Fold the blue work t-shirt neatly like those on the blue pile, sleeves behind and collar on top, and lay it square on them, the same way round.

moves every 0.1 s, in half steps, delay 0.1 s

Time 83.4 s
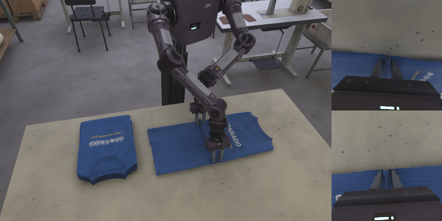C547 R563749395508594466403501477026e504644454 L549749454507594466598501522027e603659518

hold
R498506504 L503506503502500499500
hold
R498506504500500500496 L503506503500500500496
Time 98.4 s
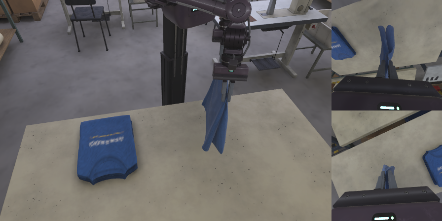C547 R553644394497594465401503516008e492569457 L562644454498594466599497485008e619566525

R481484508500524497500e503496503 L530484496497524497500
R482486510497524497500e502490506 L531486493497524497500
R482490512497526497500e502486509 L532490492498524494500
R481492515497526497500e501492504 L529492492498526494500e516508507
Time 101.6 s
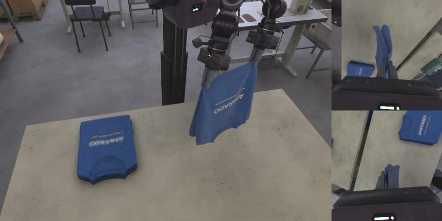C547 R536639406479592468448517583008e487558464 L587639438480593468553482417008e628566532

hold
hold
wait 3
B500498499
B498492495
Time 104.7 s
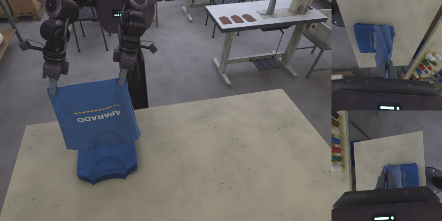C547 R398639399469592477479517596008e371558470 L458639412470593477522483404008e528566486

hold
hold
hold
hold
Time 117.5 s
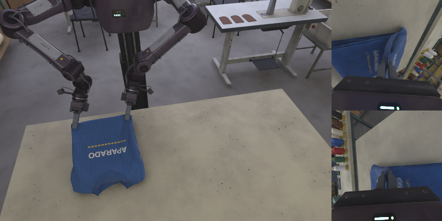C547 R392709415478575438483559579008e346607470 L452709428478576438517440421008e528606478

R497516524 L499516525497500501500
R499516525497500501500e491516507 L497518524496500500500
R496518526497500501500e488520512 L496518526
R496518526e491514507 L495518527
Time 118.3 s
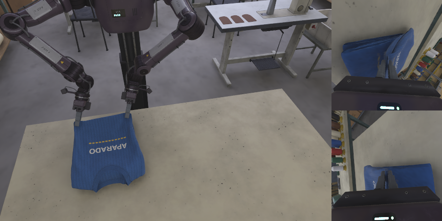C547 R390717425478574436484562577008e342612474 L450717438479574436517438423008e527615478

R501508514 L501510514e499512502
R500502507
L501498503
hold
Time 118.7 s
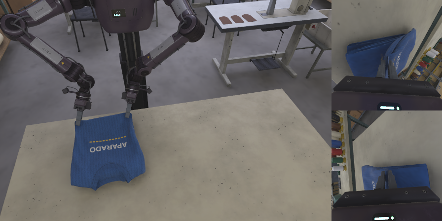C547 R390719428479573435484563576008e342614475 L449719440479573435517437424008e528618479

hold
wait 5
R499504509 L499504509498500499500
R498510515e501508503 L498512515
R498514520e501510503 L498514520
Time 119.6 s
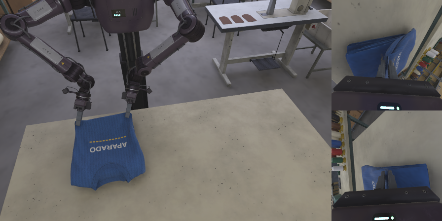C547 R390719428479573435484563576008e342614475 L449719440479573435517437424008e527619479

R496514519497500501500e503508499 L499512518497500501500
R499512518e501506498 L499514518
R499512518498500499500e500506500 L499514518497500501500
R499514518e504506498 L498514520
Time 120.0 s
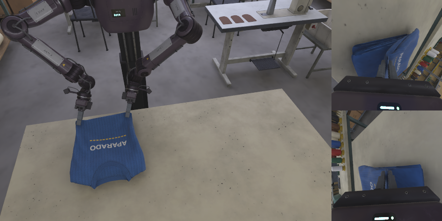C547 R389723431478572434484564575008e342615475 L448723444479572434516436425008e525621479

R498514520498500499500e505506496 L498512520498500499500
R499512518e508508495 L499512518
R499512518497498501500e507510497 L499514518
R496514519e507510497 L499514518497500501500
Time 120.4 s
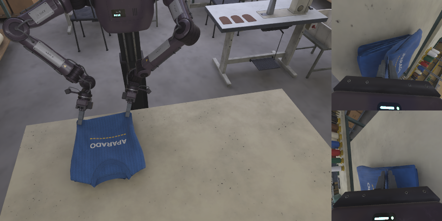C547 R388726435479572434484564575008e343617474 L448726448479572433516435425008e523623479

R496514519498500499500e507510497 L499512518
R498510520e507508497 L498510520
R497508521497500501500e510510494 L498510520498500499500
R497510521e510510494 L498510522
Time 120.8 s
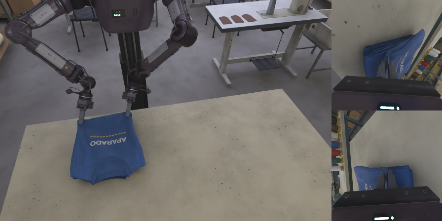C547 R387729438480571433484565574008e344618474 L447729451479571433516434426008e520625479

R498510522498500499500e510510494 L498510522
R499508521498500499500e504514500 L497510521497502501500
R498508520e498518508 L498508520
R498504515e498514508 L499504513
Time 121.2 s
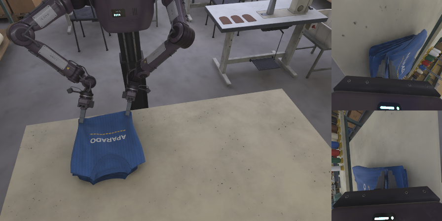C547 R387731442480570432484566573008e346620472 L446731455480570432516434427008e517627479

Re497506505
hold
hold
hold
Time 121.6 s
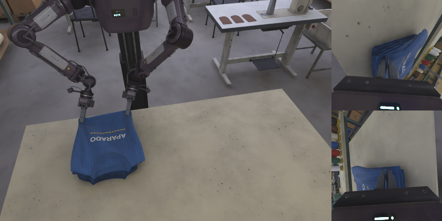C547 R386732444480570432484567573008e346622473 L446732457479570431515433427008e516627479

hold
R498498508498502499500
R497500512e500510504 L501500505498502499500
R498500515497504501500e498514508 L500500507498504499500
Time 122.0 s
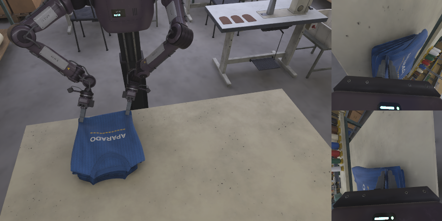C547 R386732444479570431485567573008e346622473 L446732457479570431515433427008e516627479

R496500514e499512506 L499500506
R499500513499504502500e499510506 L499500506497504501500
R499500513e496508507
R498498511498502499500e497508505
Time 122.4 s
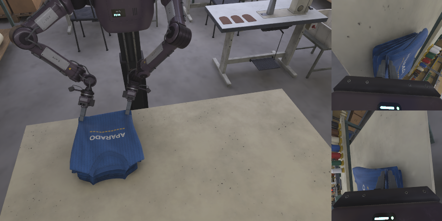C547 R386733447477569431487568572008e347624474 L446733458477569431513432428008e514626479

Re497506505
hold
L501500503
hold
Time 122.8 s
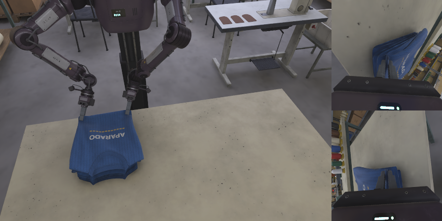C547 R385733447477569431488568572008e347625474 L445733458477569431513432428008e514626478

hold
hold
L501500503
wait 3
R501500503500500500518 L501500503500502500518
R501498503 L501498503
L502498501500500500500
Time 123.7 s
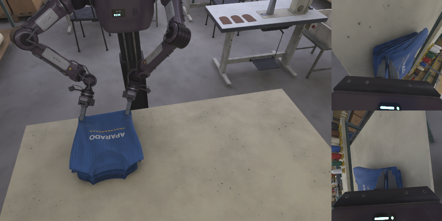C547 R385733447477569431488568572008e347625474 L445733458477569431512432428008e513626478

hold
R503498502
hold
hold
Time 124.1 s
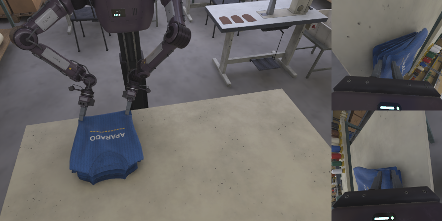C547 R385733447477569431488568572026e347625474 L445733458477569431513432428026e514626478

hold
R502492508500500500503e493504508 L503494507
R506484517e492506509 L507486516
R509476524500500500506e496512511 L507476523500500500506
R510472527e497518512 L510472527
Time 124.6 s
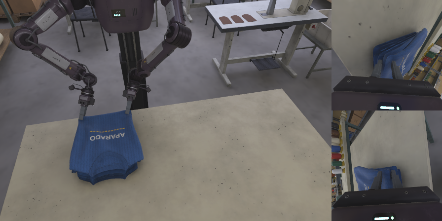C547 R385732448477569431488568572026e346626475 L446732458477569431512432428026e514625478

R510468527499500502512e501522510 L510468527500500500512
R508462526e505522508 L509462524
R508466519e500524512 L506466517
R504484509e489528526
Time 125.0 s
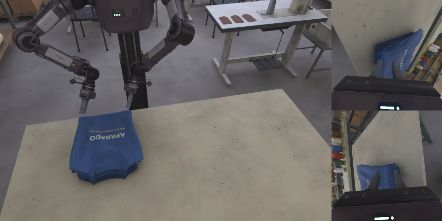C547 R387724454477569431488568572038e346630477 L448725464477569431512432428036e518622478

R501496505e477528538
R501498503e474524543
Re476520544
Re479518543
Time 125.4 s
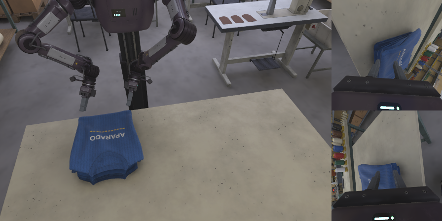C547 R388723455477569431488568572038e342635485 L448723465477569431512432428038e519621478

Re482518543
Re481518544
Re483516544
Re486514543
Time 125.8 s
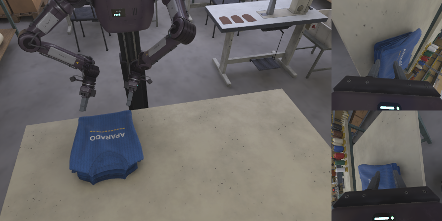C547 R388723455477569431488568572038e338640494 L448723465477569431512432428038e519621478

Re487512541
Re489512542
Re490518552
Re487524572
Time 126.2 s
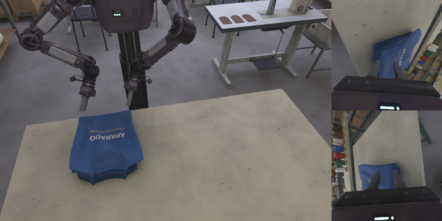C547 R388722455477569431487568572038e337642500 L448723465477569431512432428038e519621478

Re492516556
Re497512545
Re500514547
Re501514549
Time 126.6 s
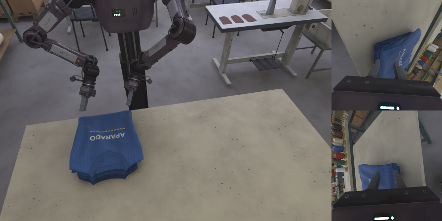C547 R388722455477569431487568572038e335646514 L448723465477569431512432428038e519621478

Re504516551
Re508520568
Re511518563
Re515516558
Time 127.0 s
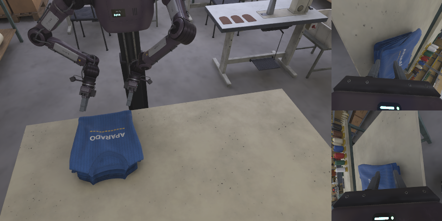C547 R388723455477569431488568572038e336649525 L448723465477569431512432428038e519621478

Re520518561
R502498501e525518564
R503492502500500500506e525514559 L502492501500500500506
R503470507e511502537 L503470507
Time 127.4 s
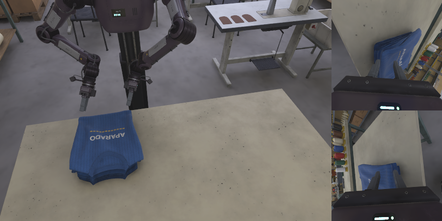C547 R388723455477569431487568572038e340653538 L448723465477569431512432428038e519621478

R502456508 L504456509
R501468505 L503470507
R502490504
hold
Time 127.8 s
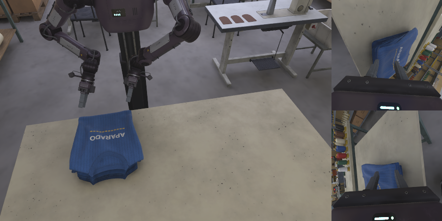C547 R388716456477569431487568572044e341653543 L448716466477569431512432428044e523619478

hold
L501498503
hold
hold
R502496501 L502498501
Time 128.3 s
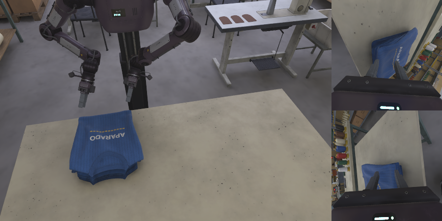C547 R388716456477569431488568572044e341653543 L448716466477569431512432428044e524619478

R500490496502498497500 L505492499501500503500
R500484488506496494500 L510484494504500505500
R500480484510496492500 L512478491506502506500
R501478482511496490500 L516476489508502507500
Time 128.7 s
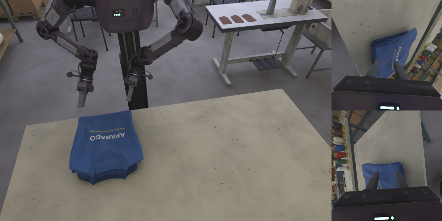C547 R388714454480572433488566574044e339650542 L449714465476570433514434426044e526617478

R501476479511494490500 L516476489509502508500
R502474478511494490500 L515474486509502508500
R503474479512494488500e518506555 L516474484508502507500e547478519
R502474480512494488500e566550581 L517476487508502507500e553490525
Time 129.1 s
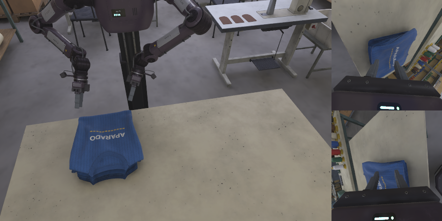C547 R388709448488578438490561579044e332643541 L452709461471573438516440422044e534611481

R496482491509496493500e563548559 L515482490506500506500e542496523
R498492499e513510505 L508490495502500504500e519498511
R500500500501498498500e470480468
Re457468455 L497500501
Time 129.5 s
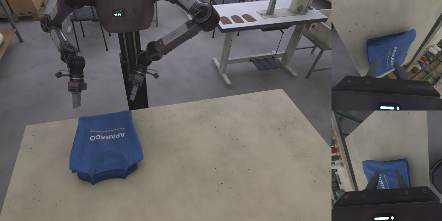C547 R387706446493581442491557582044e340648551 L455706460468574441518443420044e543609485

R500500500e459464452
Re461462451
Re467462450
Re470462449
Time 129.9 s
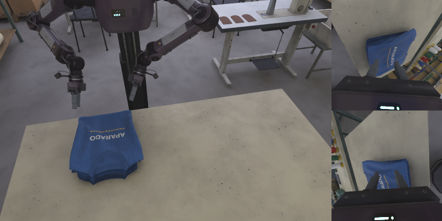C547 R387706445494582442491557582044e331640541 L454706459468574441517443420044e542609485

R503492495504498498500e487486464 L507494497502500501500
R500486484509496493500e512524488 L512484488507502504500e533498522
R498478476511494490500e527548493 L516476481509502508500e549500534
R497474470514494488500e533556476 L522474476510502511500e552500538
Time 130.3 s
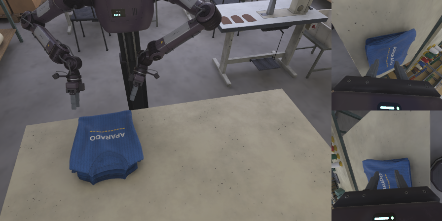C547 R387704443498584445491554584044e327636534 L456704457466575444518446418044e546609487

R497472466517492487503e530548450 L525472470512502512503e547496538
R496474460518492485500 L525472466513502510500e535488530
R495474457518492485500e503498418 L523472465513504510500e528480524
R496474456519492483500e489468414 L523472462513504513500e521476520
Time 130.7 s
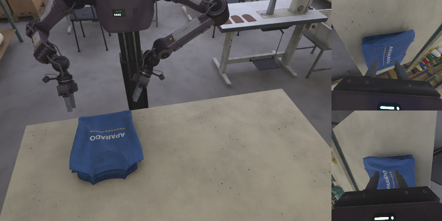C547 R386698434510589456492545589044e333645525 L461698450459577451520455413047e556608495

R494474455519492483500e487454416 L526474460513502513500
R495474453518492485500e495458422 L526474460513502510500
R496474451516490484500e505466426 L526474457513502510500
R495476450516492484500e515476428 L525478454513502513500
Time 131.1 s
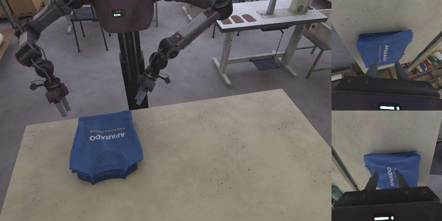C547 R385694424521592468491534594047e331637508 L465693442452577459522465409047e560603498

R493476449516492484500e524480426 L526480453513502513500
R497478447516492484500e529480424 L526482453513504510500
R499480448516492484500e531468421 L524482452513504510500
R499482451515492486500e531452421 L524484452512502512500
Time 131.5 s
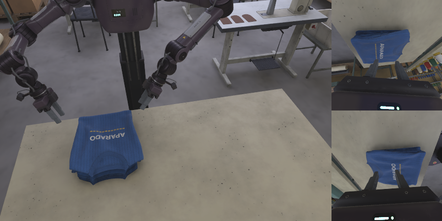C547 R384689413534592483489522597047e334632493 L471689431445577468522477405047e560600498

R497482450514492488503e537442422 L523486453510502511503
R498484452513494487500e545440420 L521488457511502509500
R496486456512494488500e558440423 L521488457509502508500
R495490465510494492500e565446430 L517492464508502507500
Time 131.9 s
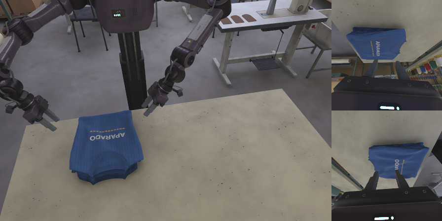C547 R383686400546589497485511598049e342620477 L476686419438575477522488403050e557600495

R499494474509496493500e572452434 L514494473506500506500
R499496478509498493500e593458434 L512494477504500505500
R500496481505500496500e596472441 L511494481504500505500
R499494483504500498500e590482458 L509496485
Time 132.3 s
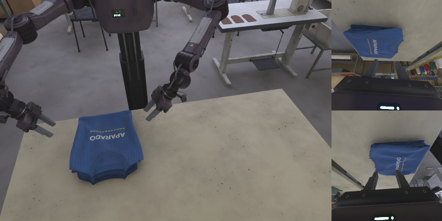C547 R382686393552585505482505598050e356609463 L479684412434573480522493403050e554601492

R496492488e574492470 L508498486503500502500
R494486487501498498500e553498481 L507496488503502502500
R499490490502498497500e534504490 L507496488502502504500
R499498490505498496500e527516493 L509498485502500504500
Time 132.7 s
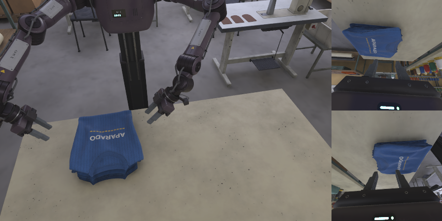C547 R382684388553584507481504598050e371606456 L480684408433572483521497402050e551601490

R499496483506496494500e524526495 L509496477505500503500
R501496491508496495500 L509496482505500503500
hold
R502500508
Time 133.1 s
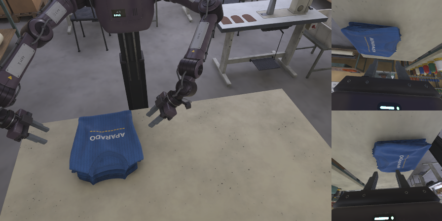C547 R381683384556582513479499598050e375609455 L482684404431571485521500402050e547603487

hold
hold
hold
hold
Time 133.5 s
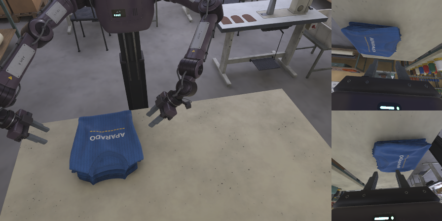C547 R381683384556582512479500598050e375610455 L482684404431571485521500402050e547603487

R503498511
hold
hold
R504496509
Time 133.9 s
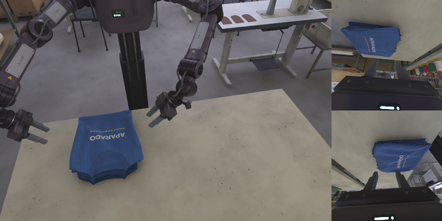C547 R381684384556582512479500598050e374609455 L482684404431571485521500402050e547603487

hold
R504498509
R502504508 L501504503
R502512508e503522499 L501514503e490520494
R502524508e503534499 L502526504e491534495
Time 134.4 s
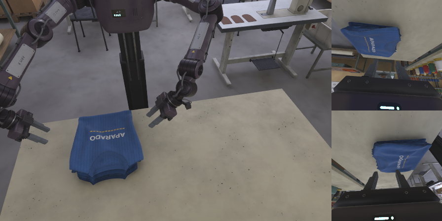C547 R381684385556582512479500598050e374609456 L482685404431571485521500402050e547603487

R503534507e504544500 L502536504e491542495
R503542507e506550501 L501544503e490546494
R505544508e506552501 L500546504e488546493
R503534507e504544500 L501534503e490540494
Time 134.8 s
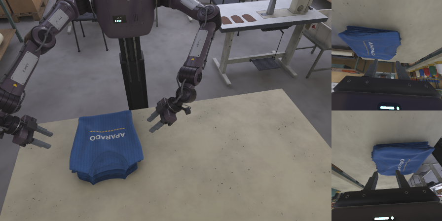C547 R381694385556582512479499598050e374617456 L482694404431571485521500402050e547611487

R502528508e504540500 L502528504e491538495
R502528508e504540500 L502530504e491536495
R502530508e504542500 L501532503e491538495
R503534507e504546500 L500536504e491542495
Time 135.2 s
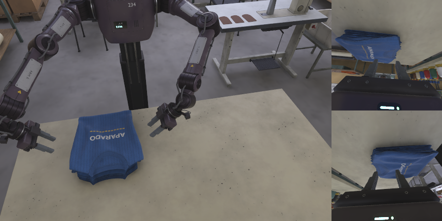C547 R381700385556582512479500598050e375625456 L482700404431571485521500402050e547619487

R503534507e504544500 L501536503e491542495
R502532508e503542499 L501534503e491540495
R502536508e503548499 L501538503e491544495
R503540507e504550500 L501542505e491548495
